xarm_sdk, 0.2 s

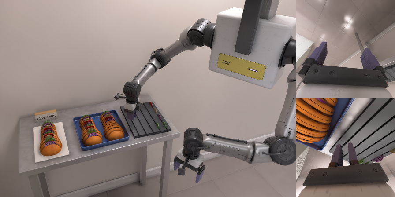R 277 -467 83, 0 0 -100, -95 -32 0, 17. L 450 -3 106, 0 0 -100, 0 -100 0, 94. Camera 1164 311 917, -68 -51 -52, -62 78 4
right.set_servo_cartesian([276.6, -466.8, 82.7, -180.0, -0.2, -71.4])
right.set_gripper_position(156)
left.set_servo_cartesian([450.2, -3.4, 106.4, 180.0, 0.1, 0.0])
left.set_gripper_position(850)

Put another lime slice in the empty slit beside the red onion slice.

right.set_servo_cartesian([241.9, -421.0, 79.7, -179.9, 0.3, -90.4])
left.set_servo_cartesian([450.0, -3.3, 106.3, 180.0, 0.0, 0.1])
